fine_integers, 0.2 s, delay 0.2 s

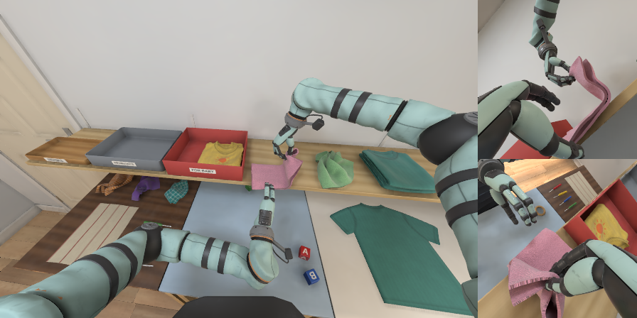R 510 -170 440, -5 -40 -91, 4 91 -40, 1, tips 12 34 105, 17 48 105, 4 49 104. L 403 -97 352, 88 -15 -44, -44 7 -90, 64, tips 12 -1 105, 18 -78 105, 3 -77 105. Base. Head 0 40. Camera 82 -1 793, 76 0 -65, 0 -100 0
51016,-17010,44048,-829,-30334,6395,118,1172,3448,10490,1722,4792,10527,388,4862,10447,40258,-9746,35202,-14276,16909,-10524,6380,1229,-111,10453,1779,-7772,10519,342,-7730,10530,0,0,0,3,6998

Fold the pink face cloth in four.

51201,-14273,42888,-848,-29709,8578,0,1663,6405,8939,1680,2931,9612,420,4013,10038,39748,-10163,34716,-14175,16125,-10672,6364,1236,-120,10456,1775,-7792,10516,348,-7732,10522,17,6,1,17,6985
